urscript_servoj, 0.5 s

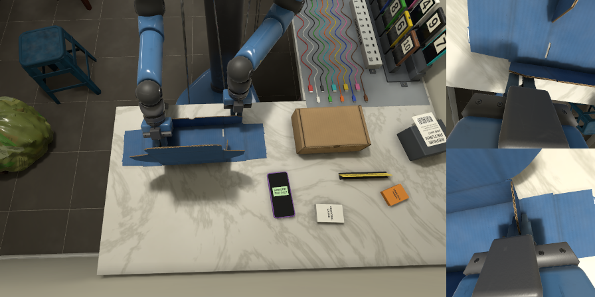R joints -16 -2 94 0 -59 0, 528 -89 21, 53 15 -83, 27 -96 0, 7. L joints -20 -19 117 -6 -86 35, 346 142 26, 22 3 -98, 26 -96 3, 12. Torso joints 727. Base. Camera 741 185 857, -30 -7 -95, -21 98 -1
servoj([-0.2754, -0.0297, 1.6479, -0.0024, -1.0375, 0.0068]) # right
rq_move(236) # right
servoj([-0.3461, -0.3401, 2.0447, -0.0976, -1.5092, 0.6125]) # left
rq_move(222) # left
set_torso([0.727])
set_base([0.000, 0.000, 0.0000])

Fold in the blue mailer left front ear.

servoj([-0.2742, -0.0238, 1.6095, 0.0007, -1.0048, 0.0046]) # right
rq_move(242) # right
servoj([-0.1262, -0.0841, 1.8189, 0.2107, -1.6193, 0.4200]) # left
